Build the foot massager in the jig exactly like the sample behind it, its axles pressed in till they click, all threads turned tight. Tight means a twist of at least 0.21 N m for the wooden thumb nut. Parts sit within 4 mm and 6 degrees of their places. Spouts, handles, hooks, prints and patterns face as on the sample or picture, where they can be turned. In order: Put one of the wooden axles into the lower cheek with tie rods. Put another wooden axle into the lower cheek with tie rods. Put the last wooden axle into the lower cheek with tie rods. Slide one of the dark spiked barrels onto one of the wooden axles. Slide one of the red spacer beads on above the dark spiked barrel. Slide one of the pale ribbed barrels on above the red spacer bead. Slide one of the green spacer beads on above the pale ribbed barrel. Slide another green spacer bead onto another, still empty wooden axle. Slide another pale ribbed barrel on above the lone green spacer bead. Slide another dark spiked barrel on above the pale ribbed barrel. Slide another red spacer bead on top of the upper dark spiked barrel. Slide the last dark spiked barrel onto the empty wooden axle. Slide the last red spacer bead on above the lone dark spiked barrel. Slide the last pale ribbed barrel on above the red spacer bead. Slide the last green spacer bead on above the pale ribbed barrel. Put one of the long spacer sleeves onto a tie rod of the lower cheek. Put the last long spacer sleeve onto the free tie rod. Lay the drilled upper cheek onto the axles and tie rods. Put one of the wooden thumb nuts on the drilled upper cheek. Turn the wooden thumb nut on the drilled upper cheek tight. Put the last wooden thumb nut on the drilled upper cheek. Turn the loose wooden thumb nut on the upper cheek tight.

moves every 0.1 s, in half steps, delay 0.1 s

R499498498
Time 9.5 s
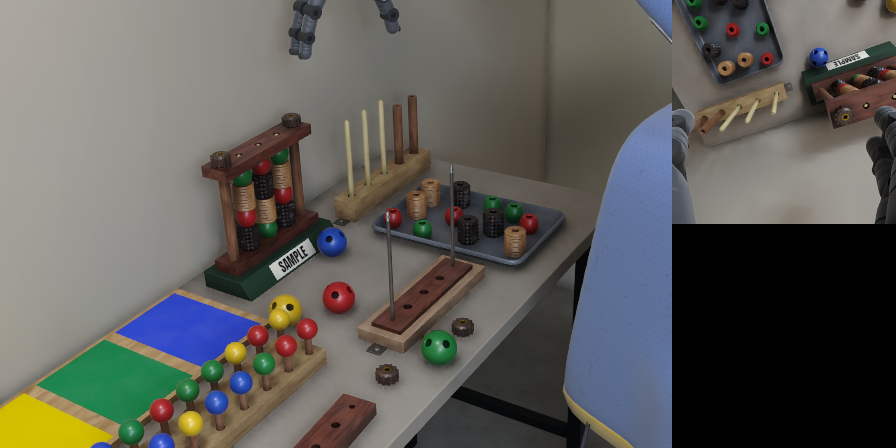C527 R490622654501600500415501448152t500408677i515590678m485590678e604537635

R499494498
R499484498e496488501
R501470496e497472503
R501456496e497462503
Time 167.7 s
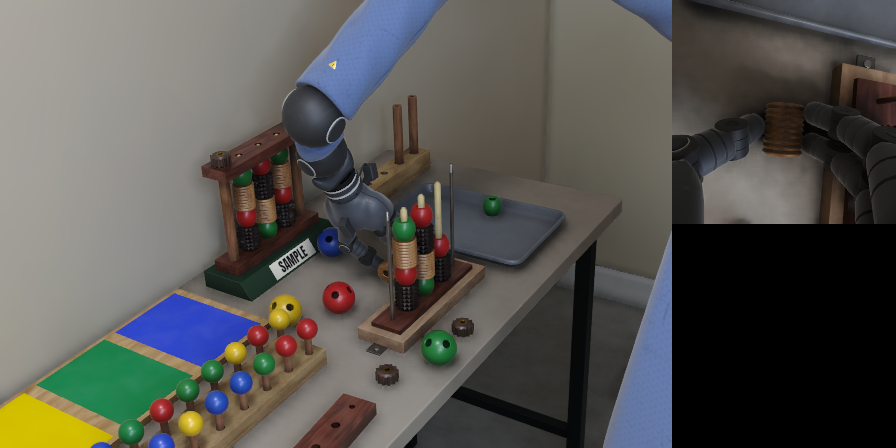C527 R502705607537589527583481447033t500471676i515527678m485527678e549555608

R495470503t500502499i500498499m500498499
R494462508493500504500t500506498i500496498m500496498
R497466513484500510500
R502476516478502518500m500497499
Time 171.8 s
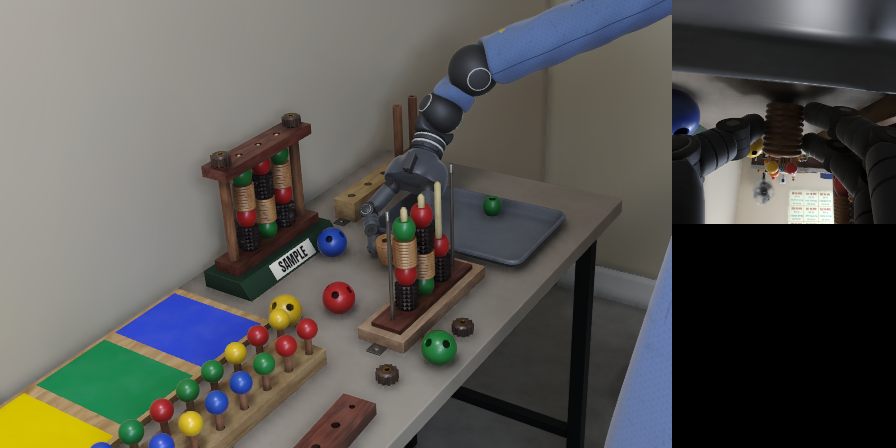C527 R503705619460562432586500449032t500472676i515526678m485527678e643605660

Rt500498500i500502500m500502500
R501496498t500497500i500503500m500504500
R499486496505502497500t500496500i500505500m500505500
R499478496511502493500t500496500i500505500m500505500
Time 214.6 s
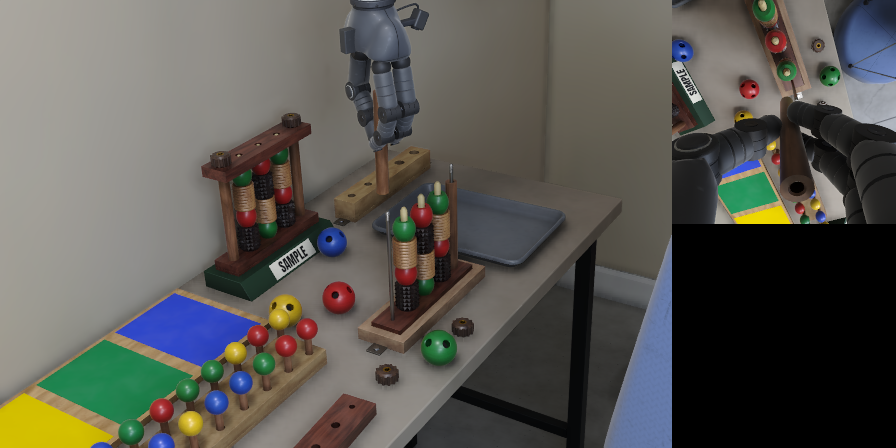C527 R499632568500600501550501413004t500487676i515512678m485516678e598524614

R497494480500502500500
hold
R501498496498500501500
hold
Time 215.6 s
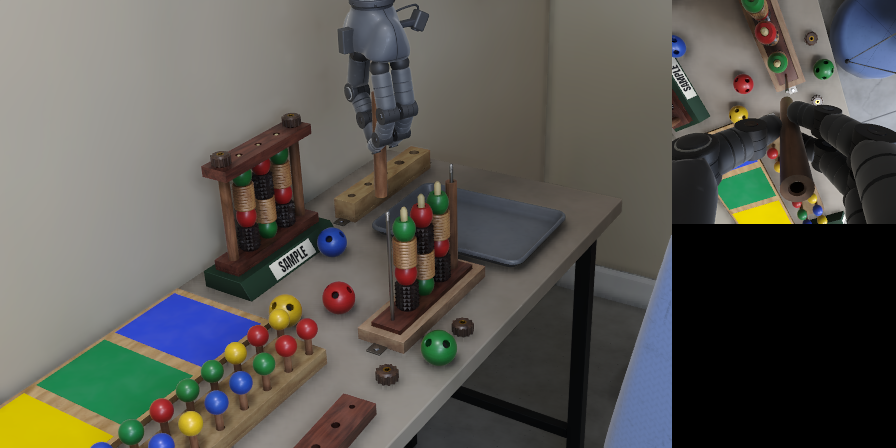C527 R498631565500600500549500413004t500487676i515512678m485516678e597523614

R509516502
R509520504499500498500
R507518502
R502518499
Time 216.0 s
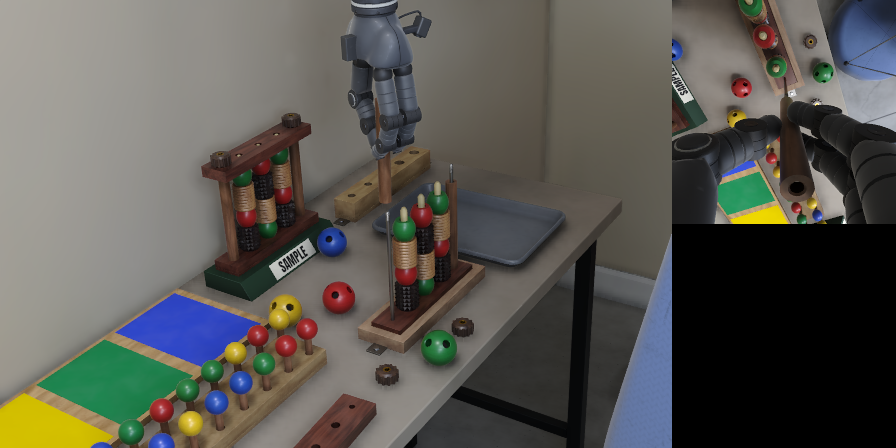C527 R500634566501600499549499413004t500487676i515512678m485516677e596525615

R499516498
R499514498
R501514498
R501510498
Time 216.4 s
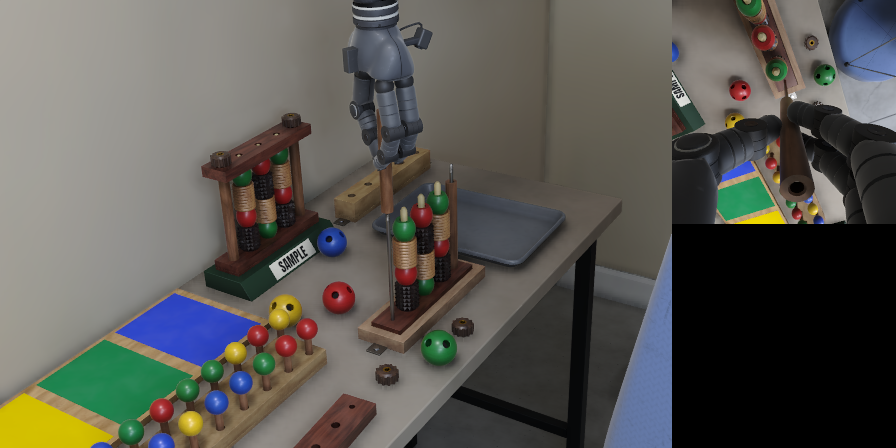C527 R500638567501600499549499413004t500487676i515512678m485516677e595527617

R501506498
R499502496
R499500496
hold
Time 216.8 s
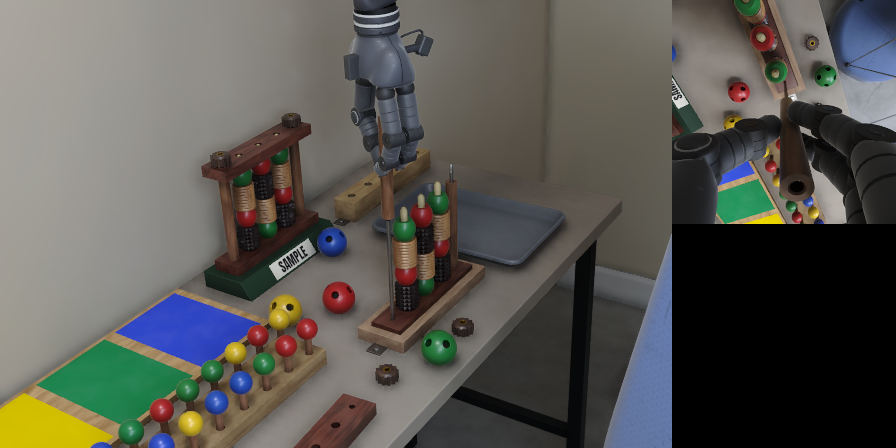C527 R500640567502600499549499413004t500487676i515512678m485516677e595528618

hold
R501510498
R501526498e494512508
R499544498e487520512
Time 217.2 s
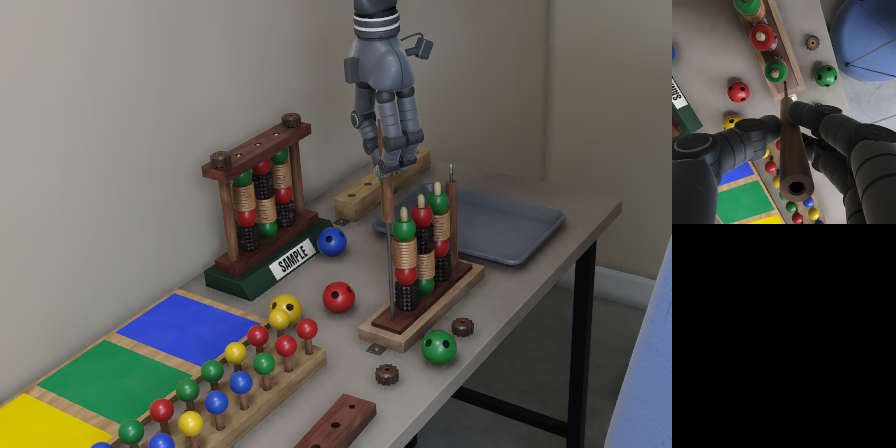C527 R500642567501600499549499413004t500487676i515512678m485516677e594529618

R499558496e478532518
R499576496e471544524
R499586498e467548525
R501588498e467550525
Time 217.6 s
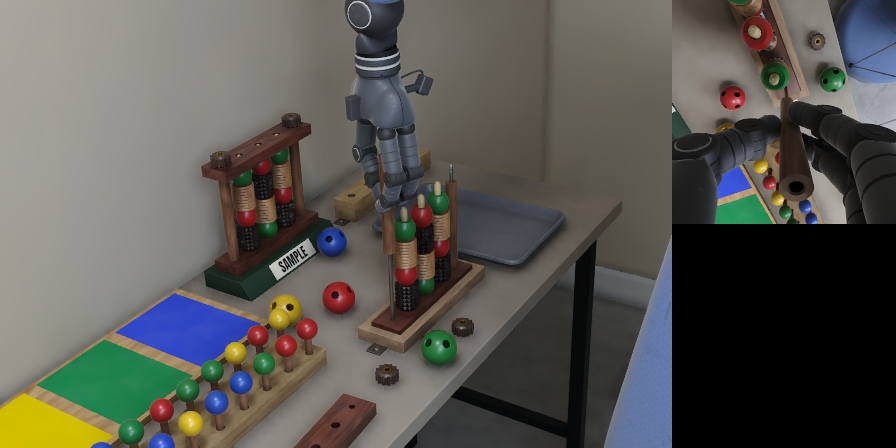C527 R500657566502600499549499413004t500487676i515512678m485516677e589535621

R501582498e469550523
R501572498e472546520
R499564498e475540517
R499550498
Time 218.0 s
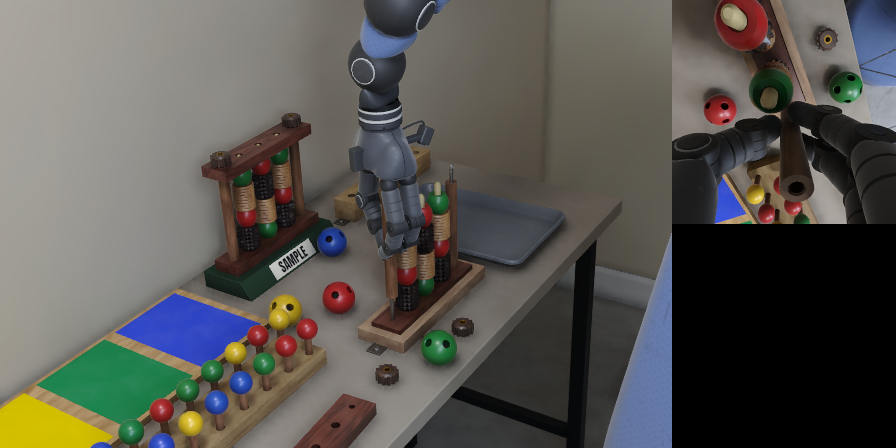C527 R500675567502600499549498413004t500487676i515512678m485516677e582545625

R501538498
R501526498
R499518498
R499508498t500503499i500499500m500496499
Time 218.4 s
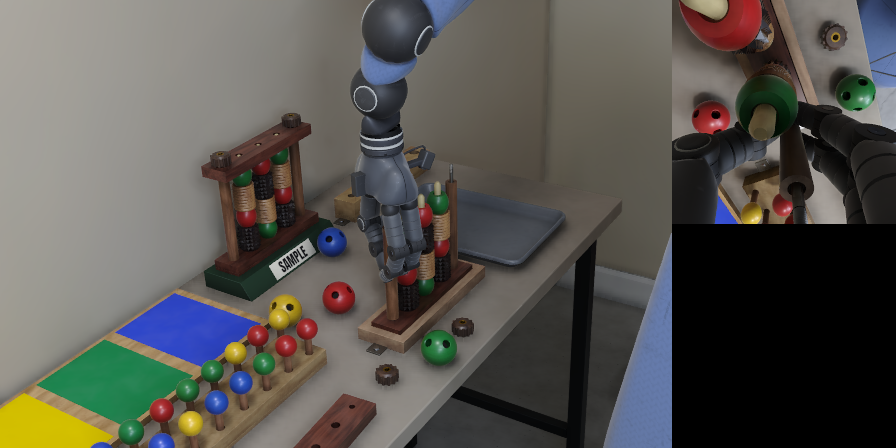C527 R500683567502600499549499413004t500487676i515512678m485516677e579550627

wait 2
Rt500504498m500495498
Rt500503499m500496499
Rt500501500i500499500m500499500
R501496498t500499500i500501500m500501500
Rt500498500i500502500m500502500
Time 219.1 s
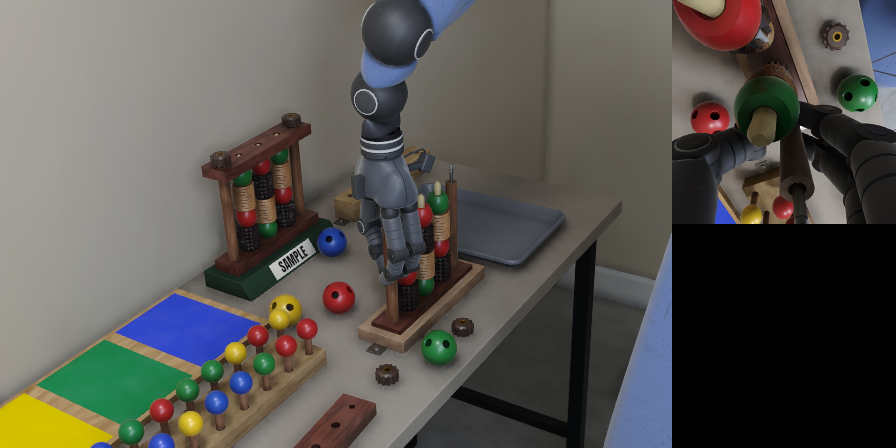C527 R500683567501600499549499413005t500487676i515512678m485517678e578551628

Rt500496500i500504500m500503500
Rt500495500i500505500m500504500
R499494496t500487500i500513500m500513500
R499484496t500480500i500520500m500520500
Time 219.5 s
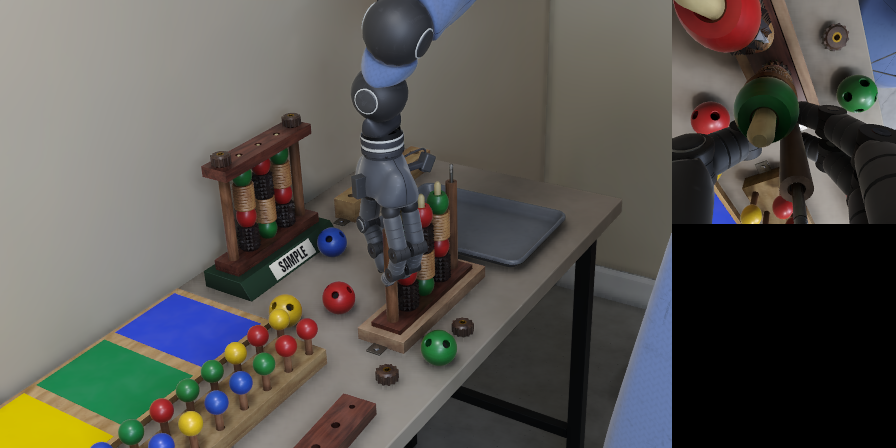C527 R500683567501600499549499413015t500482676i515517678m485521678e578551628

R499470498t500477500i500523500m500522500
R499448498m500513500e523472492
R501426498m500505500e529458486
R501406496e535452483
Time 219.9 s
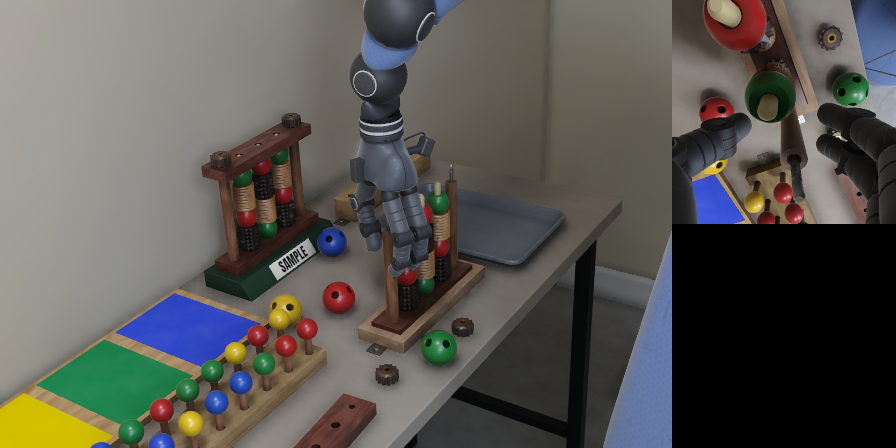C527 R500675567501600499549499413061t500458677i515540678m485542678e581547626

R497400490e532450479
R487424466499496498500e504460470
R476458440499490498500
R467502422502484499500
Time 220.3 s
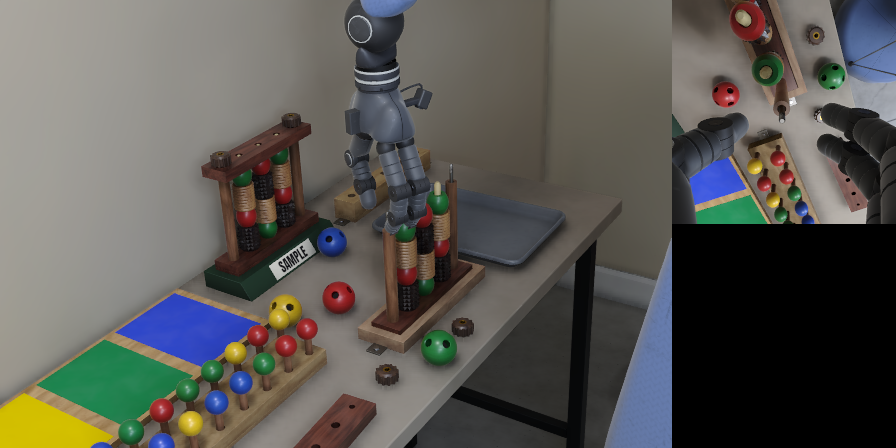C527 R499657562501600499551498414063t500457677i515542678m485542678e586537621

R465534412500480500500
R465552408500478500500e414520463
R466552410501478502500e414520456
R468552409501480502500e416526456
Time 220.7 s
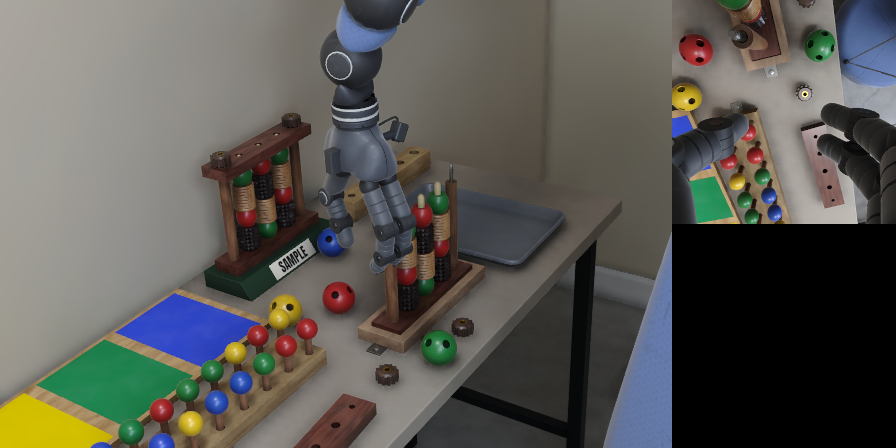C527 R491665544502600500563499422063t500457677i515542678m485542678e570537612

R468550409499480502500e417530453
R466550410499478502500e421530450
R464550410501478502500e419532445
R466550412500480500500e423534442
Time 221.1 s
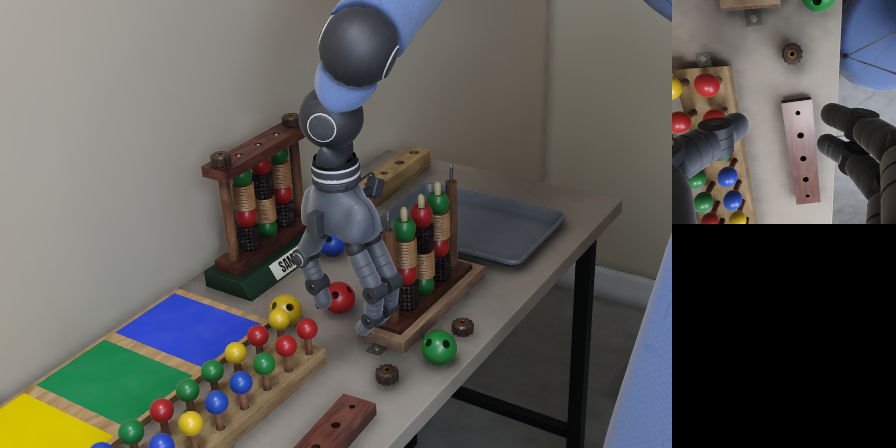C527 R483676525501600500574499433063t500457677i515542678m485542678e551542600

R469548415499480502500e429534444
R472544427499482502500e442530451
R478540440501486502500
R484540455501492502500
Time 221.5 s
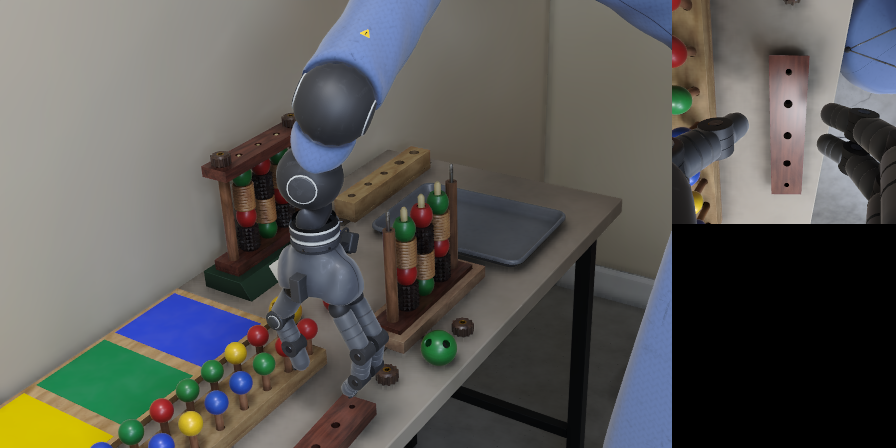C527 R477687508501600501583500444063t500457677i515542678m485542678e536548587

R490536470499496502500
R494528485498498501500
R498520494
R501510498
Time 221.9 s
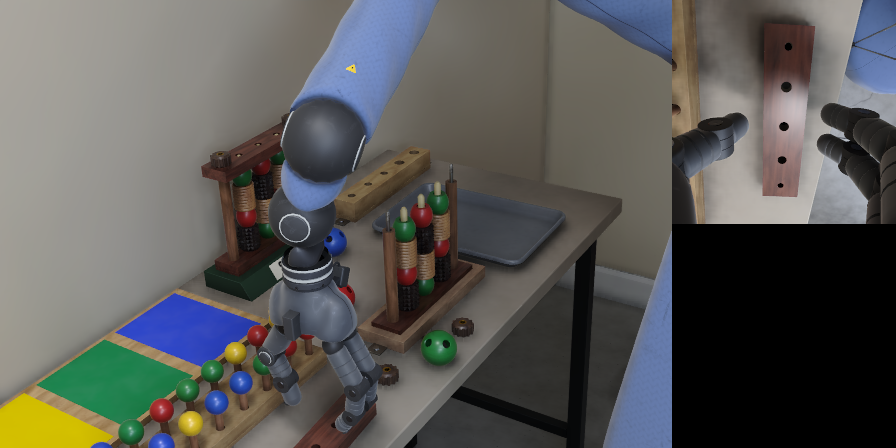C527 R474694502501600500585499447063t500457677i515542678m485542678e529554581

hold
hold
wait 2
R502498499
hold
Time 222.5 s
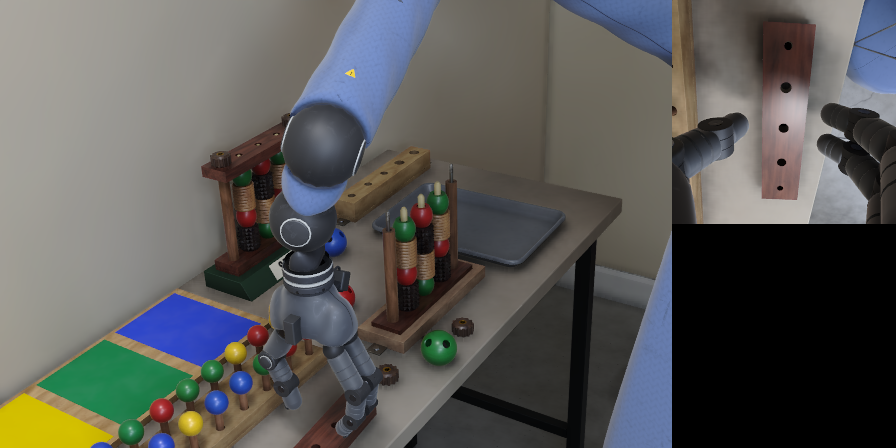C527 R475695502501600500585500447063t500457677i515542678m485542678e528555581

R500498500
R500498500
hold
hold
R501512498
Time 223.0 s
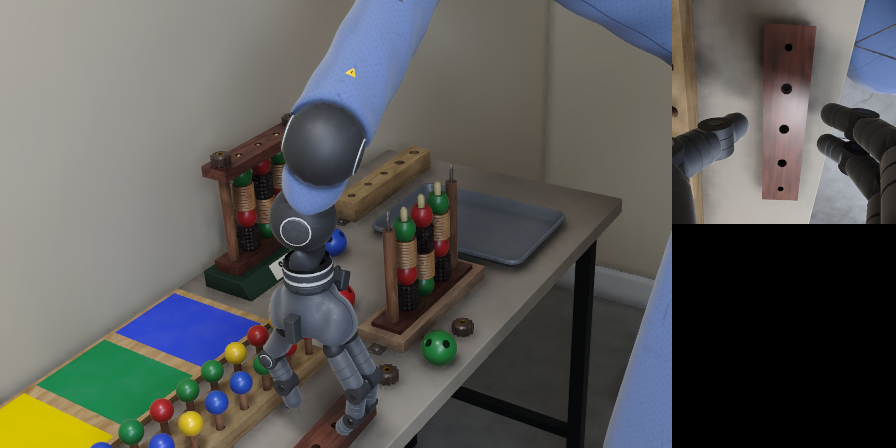C527 R475695503501600500585500447063t500457677i515542678m485542678e528555582

R501524496
R501532496501498502500
R501534496
R501532498e489520497
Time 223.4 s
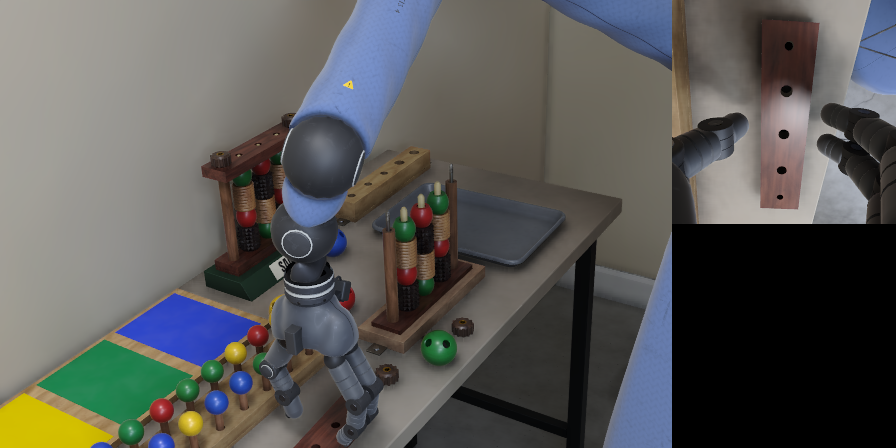C527 R475700502500600500585500447063t500457677i515542678m485542678e526558582

R501526498
R502518499
R502512499
R499506498
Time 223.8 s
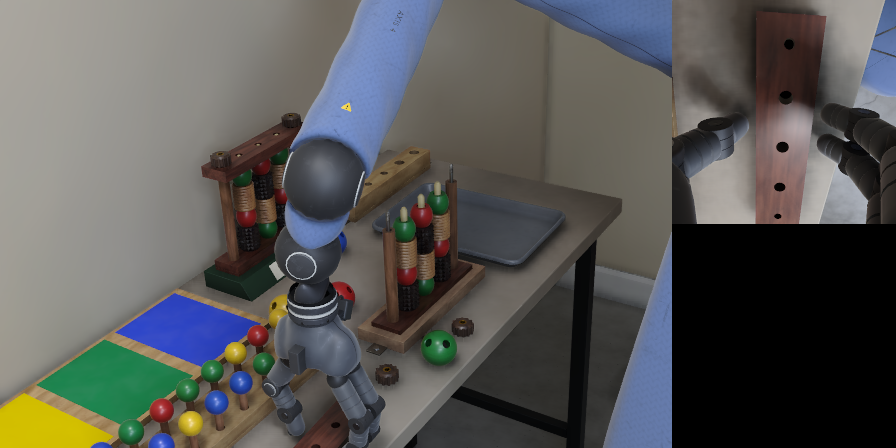C527 R475706502500600500585500448063t500457677i515542678m485542678e524562581

hold
hold
hold
Rt500505500i500495500m500495500
hold
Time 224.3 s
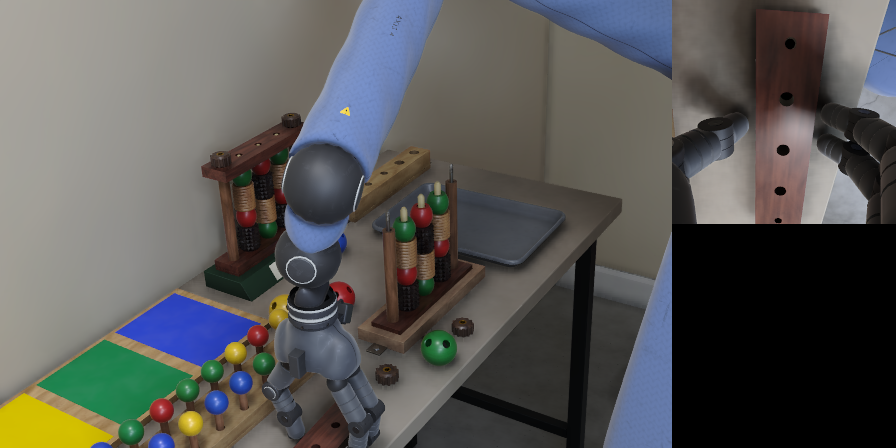C527 R475707502500600500585500448063t500457677i515542678m485542678e524563581

Rt500505500i500495500m500495500
Rt500505500i500495500m500495500
Rt500505500i500495500m500495500
Rt500505500i500495500m500495500
